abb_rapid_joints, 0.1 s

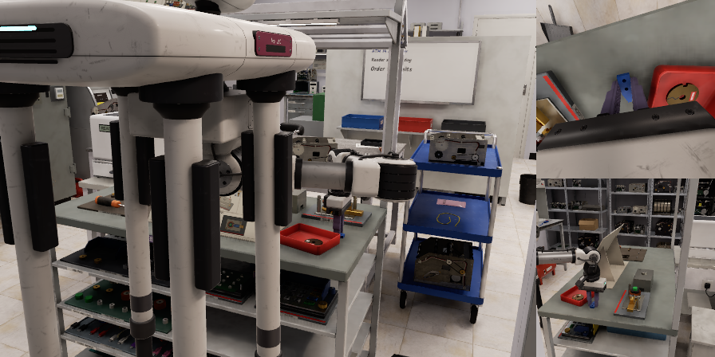R joints 81 89 -96 118 86 -85 129, 636 -161 14, 0 -1 -100, -100 2 0, 19. Torso joints 660. Base. Camera -631 -476 514, 89 38 -25, 40 -92 1
MoveAbsJ [80.9,89.5,-96.4,118.3,86.2,-85.0,128.5], vmax, fine, tool0;
g_MoveTo 19.0;
Set_torso [660.3];
Set_base [0.0,0.0,0.0];

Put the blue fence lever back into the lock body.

MoveAbsJ [80.5,90.7,-93.8,118.0,88.5,-86.7,128.5], vmax, fine, tool0;
g_MoveTo 0.0;
Set_base [0.0,0.2,0.0];
